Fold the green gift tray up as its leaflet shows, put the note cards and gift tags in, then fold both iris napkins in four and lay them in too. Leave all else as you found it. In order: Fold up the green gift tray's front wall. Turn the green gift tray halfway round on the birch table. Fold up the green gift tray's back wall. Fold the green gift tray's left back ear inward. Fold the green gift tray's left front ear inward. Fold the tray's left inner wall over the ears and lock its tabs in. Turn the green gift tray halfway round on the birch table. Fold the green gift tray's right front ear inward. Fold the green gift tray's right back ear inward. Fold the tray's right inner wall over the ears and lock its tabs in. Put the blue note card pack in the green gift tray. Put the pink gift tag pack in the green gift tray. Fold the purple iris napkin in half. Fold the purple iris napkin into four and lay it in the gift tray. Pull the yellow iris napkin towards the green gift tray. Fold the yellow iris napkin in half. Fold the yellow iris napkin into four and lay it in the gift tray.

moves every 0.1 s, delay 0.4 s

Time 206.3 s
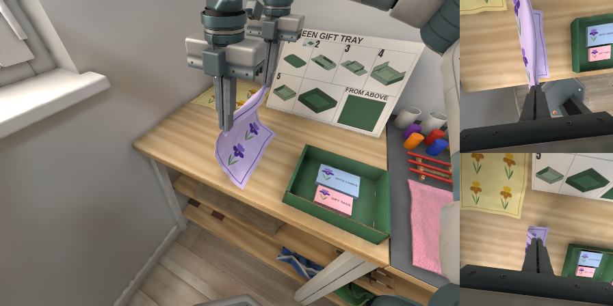C545 R529570393500600499588499452002e594516341 L499570340500600499588500452002e425483303 E490545

R487514506 L486514505e492507504
R488515506 L487514505
R488515505 L488514505
R489515505 L488515505
R490514505 L489515504
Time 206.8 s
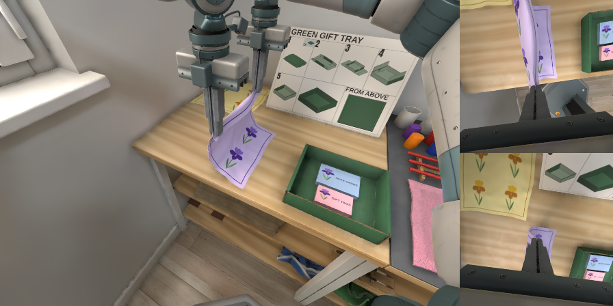C545 R522577396500600499588500452002e588519344 L493577344500600499588500452002e420488305 E490545

R493509503 L493510503
R496504501 L496504501
L499500499
hold
hold
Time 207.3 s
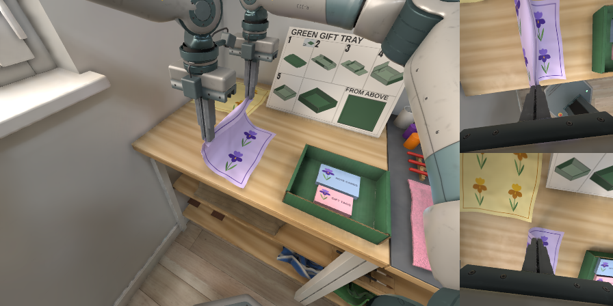C545 R517584399500600499588499452002e583522346 L488584346500600499588500452002e417491307 E490545

R502503498501500502500 L501504498501500502500
R504507497502500503500 L503508496502500503500
R507510496503500504500 L506510495503500504500
R507510495503500504500 L507510495503500504500
R507510495503500504500 L506510495502500504500e519497503
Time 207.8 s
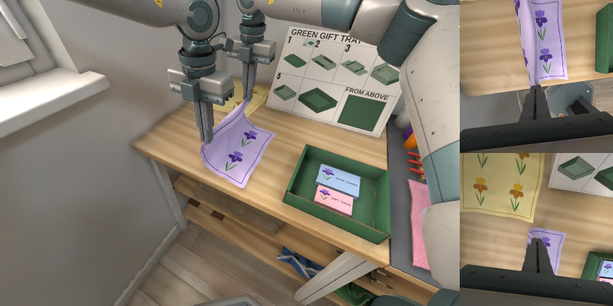C545 R516585399500600500588500452002e584523346 L487585347500600499588500452002e417491307 E490545

R506510495503500504500 L506510495502500504500e520498503
R507509495503500504500 L507509495502500505500
R508509495502500504500 L507509494503500505500
R508508495502500505500 L507509494503500505500
R508509494502500505500 L507509493502500504500
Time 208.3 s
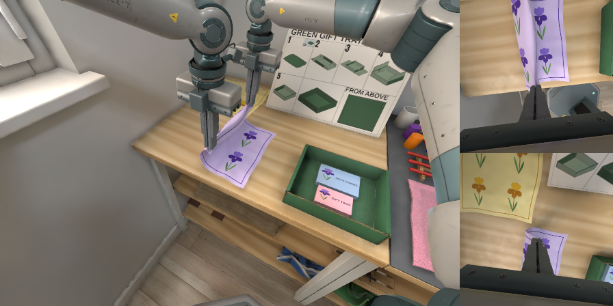C545 R519590398494600504587507452002e593526345 L490590345494600503588507452002e424489308 E490545

R507508494503500504500 L507509494502500504500
R507508494503500504500 L508509494502500504500
R507508495502500504500 L508509494502500504500
R508508495502500504500 L508509494502500503500
R508509494502500503500 L507508494502500503500
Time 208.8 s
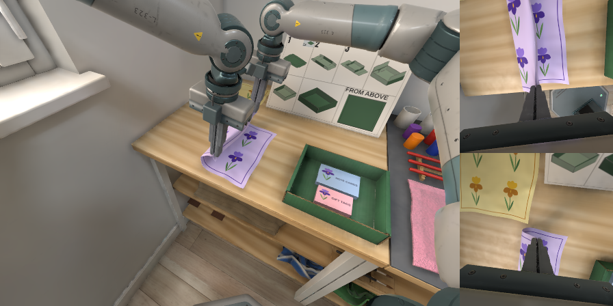C545 R523595396487599507587515452002e603530342 L493594343486599507587515453002e434488309 E490545

R508508494502500503500 L507508494502500503500
R508508494502500503500 L507508494502500504500
R507507495502500503500 L507508494502500504500
R505505496 L505506496e515501500
R502502498501500501500e503500498
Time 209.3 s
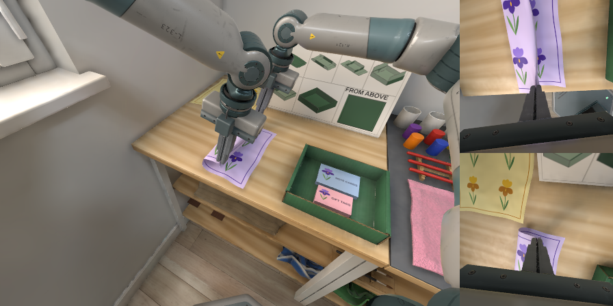C545 R526599394481598510586521453002e609533340 L497599341481598510586521453002e441489309 E490545

L499500498
hold
hold
hold
R504499497499500498500 L504500496499500498500
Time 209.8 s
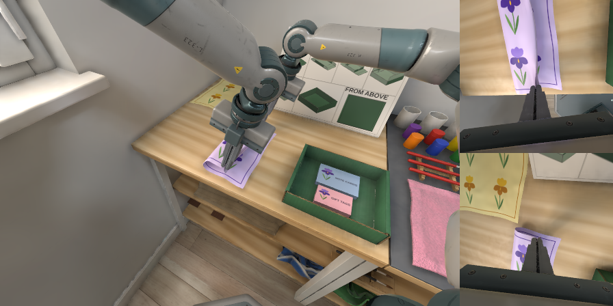C545 R529602392477597512585526454002e615535337 L499602340477597512585526454002e448488309 E490545

R508500495498500496500 L508500494498500496500
R511501493497500494500 L510501493497500494500
R511501493497500494500 L511501492496500494500
R511501492497500493500 L511502492496500493500
R512502492496500493500 L511502492496500493500
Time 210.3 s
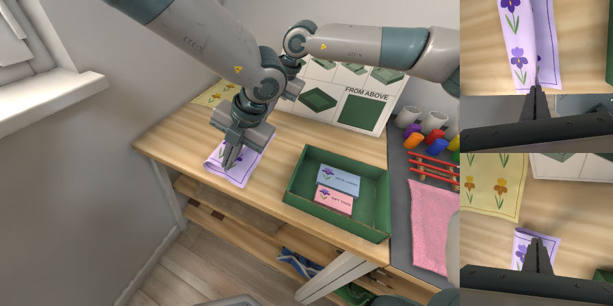C545 R530602392478597512585525454002e615534337 L500602339478597511585525454002e447489309 E490545

R512504492496500492500 L511503492496500492500
R512505493495500491500 L511505492495500492500
R508506495496500491500 L508507494495500492500
R504506497496500492500 L504508496496500492500
R499508499496500493500 L499508498496500493500e482513508
